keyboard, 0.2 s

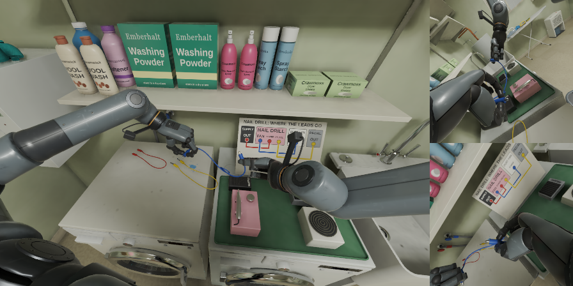R 88 374 333, -82 33 47, 56 63 54, 0, tips 19 41 122, 25 63 123, 6 44 75, -13 40 67. L -95 402 393, 18 98 -2, -98 18 12, 0, tips 16 -33 107, 25 -54 108, 6 -45 64, -13 -42 57. Base. Camera 704, 0 66 75, 100 0 0

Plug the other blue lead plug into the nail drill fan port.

R> d1 r6 s4 q1 l1 L> r12 w5 q1 x1
